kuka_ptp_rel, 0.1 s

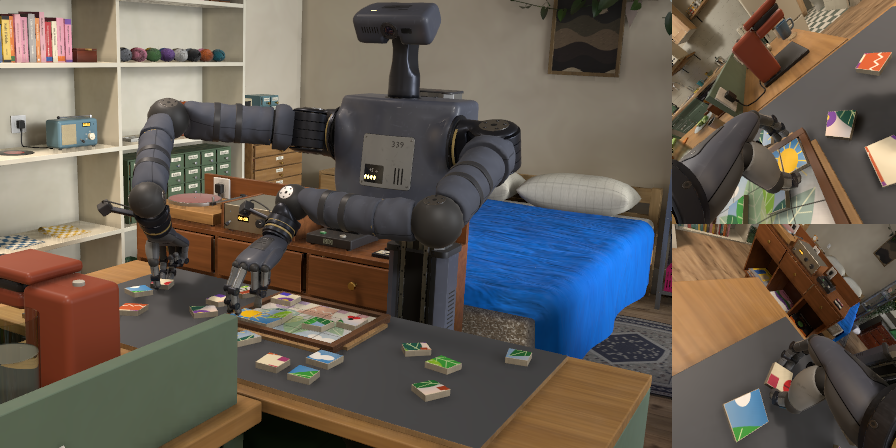R joints 99 54 -123 94 -76 99 16, 418 -383 27, 0 0 -100, -94 -33 0, 37, tips 15 21 124, 24 72 125, 6 73 125, -10 40 66, -21 39 59. L joints 72 5 -92 100 28 -92 93, 500 -98 47, 11 -2 -99, -99 3 -11, 58, tips 15 -10 124, 24 -84 126, 6 -83 126, -10 -40 58, -22 -40 53. Torso joints 695. Base. Camera 1718 781 540, -85 -48 -22, -50 87 3

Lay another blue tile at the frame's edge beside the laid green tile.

R: PTP_REL {A1 0.69, A2 0.14, A3 0.24, A4 0.36, A5 0.34, A6 0.77, A7 0.24}
R: GRIP(19.7)
R: SET_thumb({thumb_x 0.0, thumb_y 2.9, thumb_z -0.7})
R: SET_index({index_x -0.3, index_y -1.6, index_z -0.2})
R: SET_middle({middle_x 0.0, middle_y -1.4, middle_z -0.3})
L: PTP_REL {A1 0.65, A2 1.84, A3 -0.01, A4 2.07, A5 0.76, A6 0.62, A7 -0.85}
L: GRIP(59.2)
